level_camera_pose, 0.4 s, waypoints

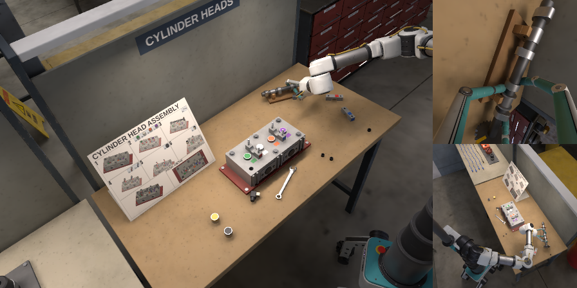R 269 1076 1277, -21 65 73, -2 -75 66, 58, tips 0 -3 199, 29 20 201, -59 35 199. Base. Camera 1952, -8 75 66, 99 10 0
R567769569479565573498425566058t500500500i500500500m500500500 B500500500

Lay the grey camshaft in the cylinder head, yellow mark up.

R568769569484581556493442581043t500518493i485486496m514489501
